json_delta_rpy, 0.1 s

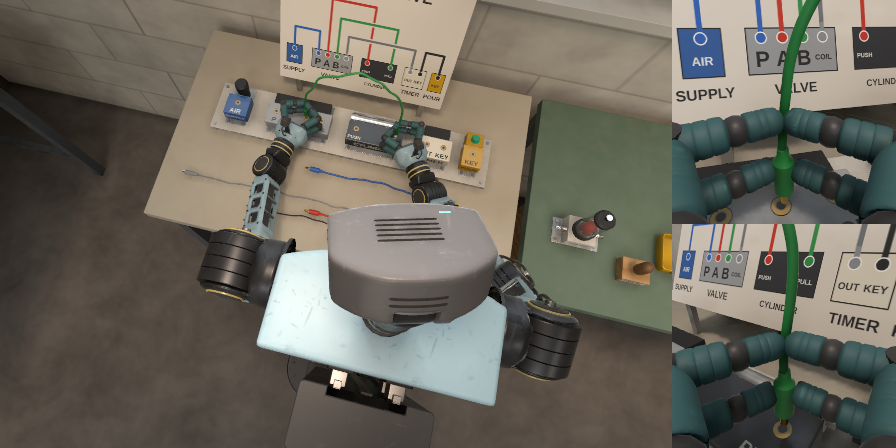R 587 35 104, 83 56 0, 56 -83 -1, 0, tips 19 -7 109, 19 8 109, -19 12 108, -19 -12 108. L 588 277 104, 98 -21 0, -21 -98 -1, 0, tips 19 7 108, 19 -8 108, -19 -12 108, -19 12 108. Base. Camera -9 57 1136, 27 6 -96, 24 -97 0

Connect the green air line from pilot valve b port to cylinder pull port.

{"right": {"position": {"x": 0.8, "y": 0.2, "z": -1.4}}, "left": {"position": {"x": 0.8, "y": 0.5, "z": -1.2}}}
